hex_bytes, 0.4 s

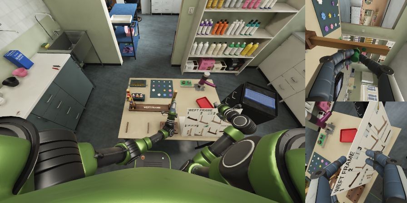R 452 634 302, 29 86 41, 46 25 -85, 45, tips 0 -32 145, 12 31 147, -12 30 147. L 180 738 430, 27 10 96, 0 -100 10, 10, tips 0 13 143, 12 -13 145, -12 -14 145. Base. Camera 955, 0 86 51, 100 0 0

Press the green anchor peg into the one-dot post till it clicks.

8008057FD800800800A4080080080080080080080080080084781C907800800800FFF80080D80B8008008008008057F2800800800
